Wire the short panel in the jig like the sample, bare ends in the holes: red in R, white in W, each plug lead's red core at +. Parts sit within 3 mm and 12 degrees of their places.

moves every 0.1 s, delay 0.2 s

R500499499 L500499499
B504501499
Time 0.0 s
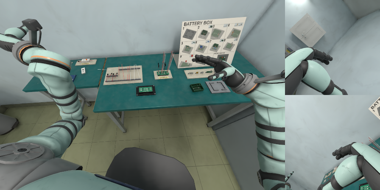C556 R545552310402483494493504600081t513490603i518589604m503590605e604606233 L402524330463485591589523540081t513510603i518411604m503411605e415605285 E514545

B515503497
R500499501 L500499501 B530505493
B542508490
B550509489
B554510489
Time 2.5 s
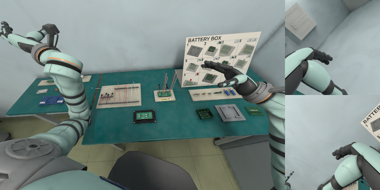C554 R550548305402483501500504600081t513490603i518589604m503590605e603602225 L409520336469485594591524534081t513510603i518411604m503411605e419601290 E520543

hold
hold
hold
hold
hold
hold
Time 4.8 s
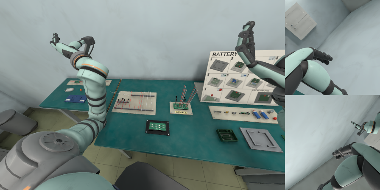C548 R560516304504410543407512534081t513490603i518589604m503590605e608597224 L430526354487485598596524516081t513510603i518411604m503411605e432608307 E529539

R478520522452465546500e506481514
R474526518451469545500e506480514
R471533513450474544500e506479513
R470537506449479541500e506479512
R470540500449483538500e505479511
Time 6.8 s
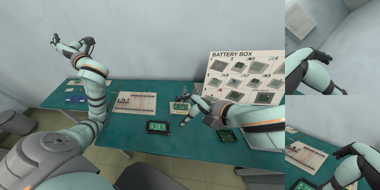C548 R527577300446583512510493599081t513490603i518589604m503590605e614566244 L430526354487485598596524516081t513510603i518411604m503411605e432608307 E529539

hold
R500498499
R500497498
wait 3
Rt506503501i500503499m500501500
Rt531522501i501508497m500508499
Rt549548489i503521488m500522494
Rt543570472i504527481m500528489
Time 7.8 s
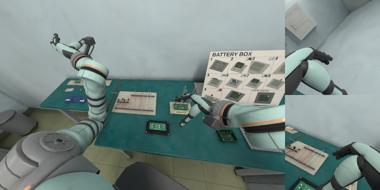C548 R527577300446583512510493599081t514490603i518589604m503590605e614565244 L430526354487485598596524516081t513510603i518411604m503411605e432608307 E529539

Rt511576460i504523481m500525486
Rt490556468i502514486m500518486
Rt483531481i501503497m500508493
Ri499499501m500502499
Rt495497504i494479516m500482512
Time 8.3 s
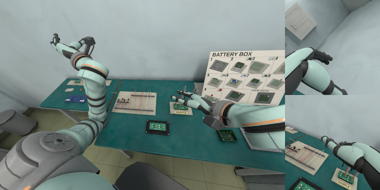C548 R527577300446583512510493599033t561574570i522617585m503622592e614565244 L430526354487485598596524516081t513510603i518411604m503411605e432608307 E529539

Rt493483510i492451523m500437512
Rt485470510i494433517m501419486
Rt475462502i497446506m502433464
Rt476469495
Rt484479495i501483496m501492483
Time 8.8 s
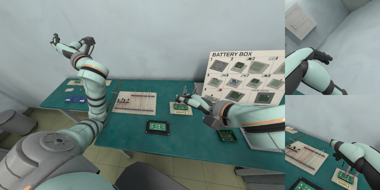C548 R527577300446583512510493599000t543571574i514576607m503568602e614565244 L430526354487485598596524516081t513510603i518411604m503411605e432608307 E529539

Rt492489497i501493499
Rt496495498m500500495
Rt497497499i500497499
Rt498498499i500499500 L500497499502499499500
Ri500499500 L500495499505499497500e499498503
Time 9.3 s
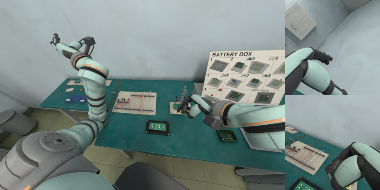C548 R527577300446583512510493599000t520539569i515542605m505537566e614565244 L430526354487485598596524516081t513510603i518411604m503411605e432608307 E529539

L500493500508498495500e497496505
L500491499512497493500e497494506
L501489498516496492500e496492507
L503487497521496491500e495490508
L505485495525496491500e495489509
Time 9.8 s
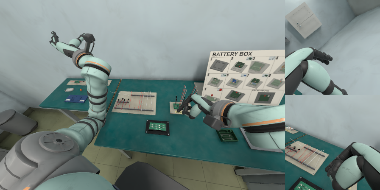C548 R527577300446583512510493599000t518537568i515540605m505537563e614565244 L430524354482474595597514522081t513510603i518411604m503411605e431606308 E529539

L507484493530496493500e494487510
L510483489535496495500e493486511
L514482485540498497500e493483512
L518483482545501501500
L523487479549504507500
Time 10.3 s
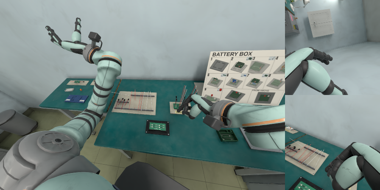C548 R527577299446583512510493599000t518537568i515540605m505537563e614565244 L433515350469434568595486529081t513510603i518411604m503411605e428600314 E529539

L529492477551507513500
L534497476553511520500
L537504478554514528500e490477510
L539512481553518536500e491477509
L538521485549521544500e490476508
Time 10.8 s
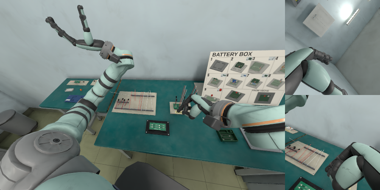C548 R527577300446583512510493599000t518537568i515540605m505537563e614565244 L448509336488401488599488501081t513510603i518411604m503411605e423589320 E529539

L535528490543523552500e489476507
L530534497537523559500e489476505
L523537504530523564500e490476504
L516539509522520569500e490477503
L510540514516516572500e490477502
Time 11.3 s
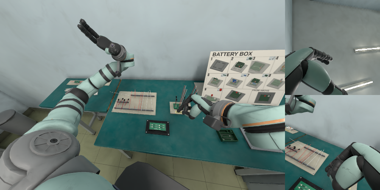C548 R527576299446583512510493599000t518537568i515540605m505537563e614565244 L471527328531469410554583490081t513510603i518411604m503410605e416573324 E529539

L506543518512507576500e490474502
L504547522514494573500e490470500
L500549526522483560500
L492547531531480546500
L482543537536481536500
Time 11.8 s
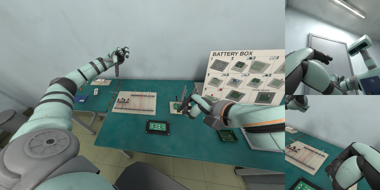C548 R527576299446583512510493599000t518537568i515540605m505537563e614565243 L474554339516532407428569511081t513510603i518411604m503410605e410557324 E529539

L472534542537484530500
L464524542534487526500
L461515539529489523500
L462508533524492520500
L467503525519494516500
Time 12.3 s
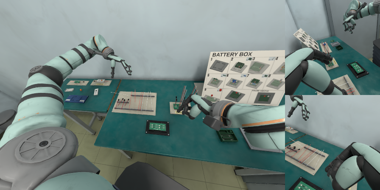C548 R527577300446583512510493599000t518537568i515540605m505537563e614565243 L460577363503586450400506505081t513510603i518411604m503410605e406545322 E529539

L475500518514496512500
L484498511509498507500
L493498504504500503500
L499498499502500501500
L501498498
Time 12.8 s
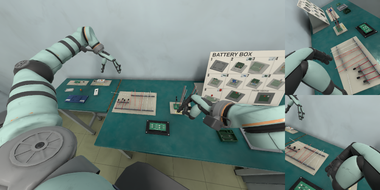C548 R527577299446583512510493599000t518537568i515540605m505537563e614565243 L445579375486595473402484494081t513510603i518411604m503410605e404541320 E529539

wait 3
L501498498
L501497497
Le502495502
L501497497
hold
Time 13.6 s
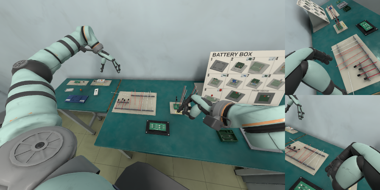C548 R527577299446583512510493599000t518537568i515540605m505537563e614565243 L444579375485595474402483494081t513510603i518411604m503410605e403541319 E529539

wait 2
Lm500502500
Li498500500m500517498
Li496500500m500540486
Li496500500m501548466
Li497500500m502535461
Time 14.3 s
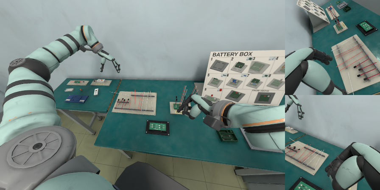C548 R527577299446583512510493599000t518537568i515540605m505537563e614565243 L445578375485595474402483494081t513510603i517411604m503421605e403539319 E529539

Lm502515471
Lm501503487
hold
Lt500499500i500501500
R500503500 L506501496t500494501i500506501m500500499
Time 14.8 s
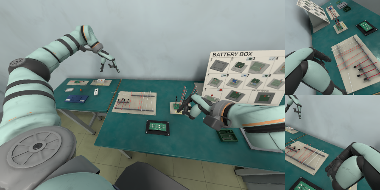C548 R527577299446583512510493599000t518537568i515540605m505537563e614565243 L445578375485595474402483494061t513511603i513411604m505463564e403539319 E529539

R499509501 L513505493t500491499i500511497
R497516502 L522510490500501500500t500488494i500515489
R496520504 L530514488t500487488i500513487
R497522504500501500500 L534516486500501499500t500489488i500510490
R497522504 L535517485500501498500t500489492i500510496
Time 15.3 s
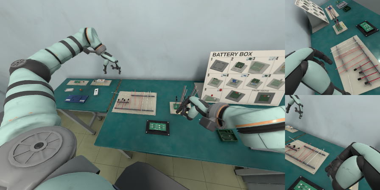C548 R526582301446583511510493599000t518537568i515540605m505537563e613571243 L452582372485595474402483495041t513499601i513427598m505463562e404541320 E529539

R497523504500501500500 L534517485500501498500t501489496i501510499
R496523504501502500500 L533518486500502498500t501490499i501512500
R497523504 L533518486500502498500t501490499i501512500
R497522504500501500500 L533518486500502498500t501492500i501506500
R497522504500502500500 L533519486500502498500i501505500
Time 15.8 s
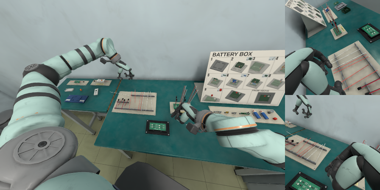C548 R524595304446583513512493599000t518537568i515540605m505537563e609580242 L469592365486596474401485497019t514484591i514441592m505463562e406546322 E529539

R497522504500502500500 L533520486500502497500t500495500i500503500
R498523504500502499500 L532521486500503497500t500498499i500502499
R497523503500502500500 L530522487500503497500t500497497i501508496m500500499
R497523503501502500500 L527521488500503497500t500501500i500501500m499500500
R497523503501502500500 L523519490500503497500t500497501m500500501
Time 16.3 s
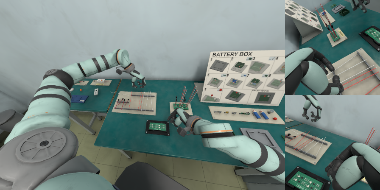C548 R523608307447584514515493599000t518537568i515540605m505537563e605590240 L487604358489596474401489502005t515474591i515449592m505463562e413555326 E529539

R498520502500502500500 L518518492500503498500t500496499i500502499m500500499
R498517501500502500500 L513516494500502498500t500500501i500499500m501500500
R499514501500502500500 L508513496501502498500t500499500m500500501
R500511500500502500500 L504510497m500500501
R500508499 L501505498i500499501
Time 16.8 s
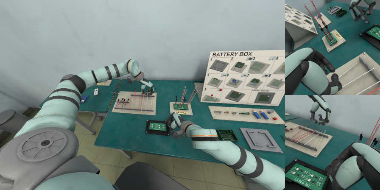C548 R521621309448584516518493598000t518537568i515540605m505537563e600598236 L499616354491596474401493507000t515471590i516453590m505463562e420564328 E529539

R499506499
R500504499
R500502499500501500500
hold
R500499499
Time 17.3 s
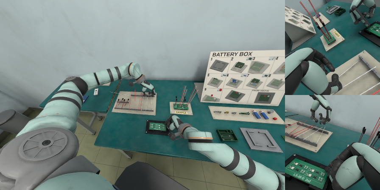C548 R521626309448584517520493598000t518537568i515540605m505537563e599601235 L500619354492596475401494509001t515471590i515451592m505463563e421566328 E529539

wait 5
L500498499
hold
hold
R501500499 L498503499
R501502499 L496508499
L495511500
R500500499 L495512500500500499500
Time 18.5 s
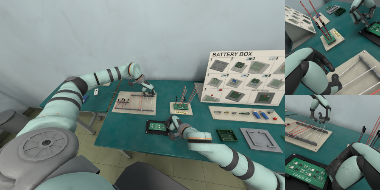C548 R521626310448584517521493598000t518537568i515540605m505537563e598602234 L499620354492597475401494508001t515471590i515451592m505463563e421566328 E529539

R500499500 L496512499
R500499500 L497513499
R500500500 L499510499
R500500501 L500507499
Ri500502501 L500505499
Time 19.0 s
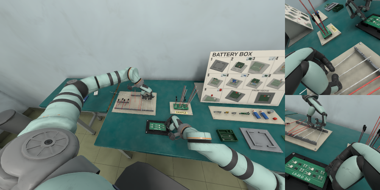C548 R521627310448584517521493598000t518537568i515540604m505537563e598602234 L497627354493596475400495509001t515471590i515451592m505463563e420570327 E529539

L500503499
Ri499503501 L500501499
L500500499
hold
R501500499i499503501
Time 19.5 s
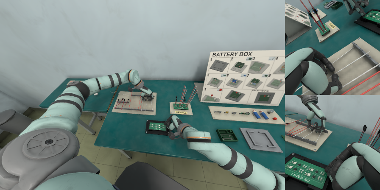C548 R521627310448584517521493598000t518537568i515539604m505537563e598602235 L497630354493596475400495508001t515471590i515451592m505463563e421571327 E529539

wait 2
Ri499503501
Lt500495500i500505500
hold
Li500505500
Lt500496500i501504499
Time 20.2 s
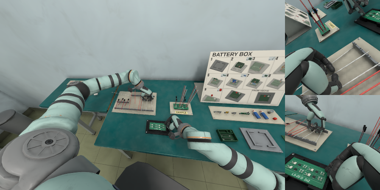C548 R521627310448584517521493598000t518537568i515540604m505537563e598602235 L497631354493597475400495508000t515469590i515453592m505464563e421571327 E529539

L500496499
L500492499t500500499
Ri499504501 L500486499t500498498i500504498m500500498
L501480499m500500497
L501483499t501496498
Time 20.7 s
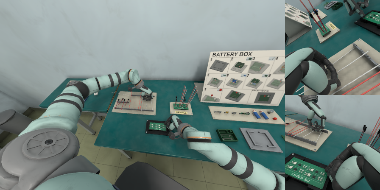C548 R521627310448584517521493598000t518537568i515540604m505537563e598602235 L497629354493597475400495508000t515466591i516456592m505464563e420571327 E529539

L500491499m500500497
Ri499505501 Lm500500497
Li501504498
Lm500500497
Ri499506502 L501492495502502498500
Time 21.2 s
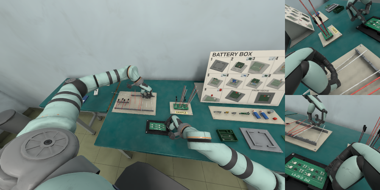C548 R521627310448584517521493598000t518537568i515540604m505537563e598602235 L497624354493597475400495508000t515466590i516457592m506463558e419568327 E529539

L501482491504505495500
L500477486508508491500m500499498
Ri499505501 L500478481512512486500
Ri499504501 L500481479514515483500
L501484479515515483500
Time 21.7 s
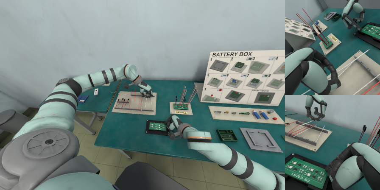C548 R521627310448584517521493598000t518537568i514541605m505537563e598602235 L497616349504599487402507521000t515467591i516457592m506463554e412565324 E529539

L502487479515515483500
L501489479514515483500
Ri499504501 L501491479514515483500
L502492479514515483500
L503493479514515483500
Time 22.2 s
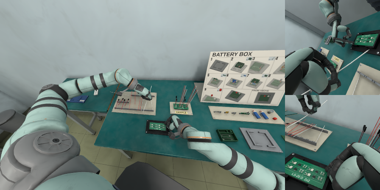C548 R521627311448584517521493598000t518537568i514541605m505537563e598602235 L499609340533594508417525549000t515467591i516457592m506462554e403566318 E529539

L504494479515516482500
L504495479515516482500e495523487
L505496479515515483500e497524487
L506498479515515483500
L507498479515515483500
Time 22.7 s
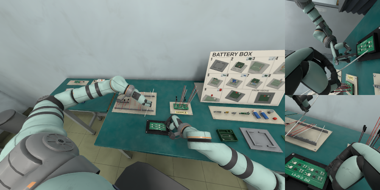C548 R521627311448584517521493598000t518537568i514541605m505537563e598602235 L501606329565574518445530578000t515467591i516457592m506462554e397574310 E529539

L508498479515515483500
L509499480515516483500
L511501480515516483500
Ri499503501 L514502480515515483500
L517502482514513485500
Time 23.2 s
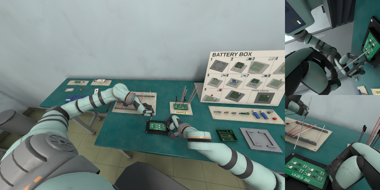C548 R521627311448584517521493598000t518537568i514541605m505537563e598602235 L506605318590543511479517596000t515467591i516457592m506462554e398586305 E529539

L519503484511510489500
L520504488506506493500
L518504492
L512502495
Ri499502500
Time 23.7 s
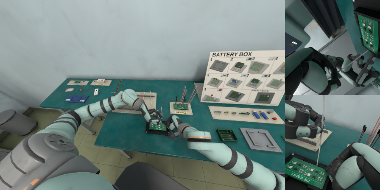C548 R521627311448584517521493598000t518537568i514541605m505537563e598602235 L516607309598521500500501600000t515467591i516457592m506462554e407596305 E529539

L501499499
L500498499501500500500
L500498499
L500499499500500500500
Ri500501500 L501500499499500499500
